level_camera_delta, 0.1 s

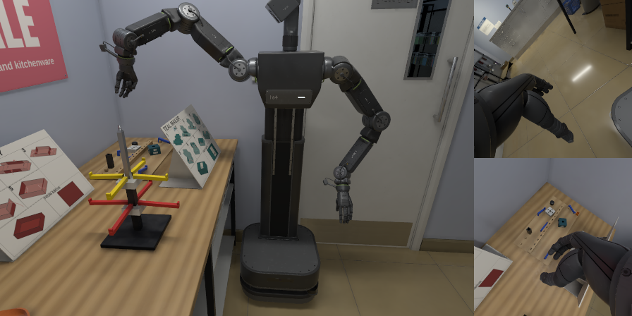R -465 197 1130, -27 84 -46, 3 49 87, 35, tips 13 15 104, 20 63 105, 5 63 105, -8 34 56, -18 33 50. L 480 797 1144, 0 100 0, 9 0 100, 81, tips 13 10 103, 18 -89 104, 3 -90 105, -11 -90 102, -24 -88 86. Base. Camera 1386, -1 39 92, 100 2 0

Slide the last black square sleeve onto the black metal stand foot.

R499502496501500500501t500500500i500500500m500500500r500500500l500500500 L499500498500500500500t500500500 B497501500
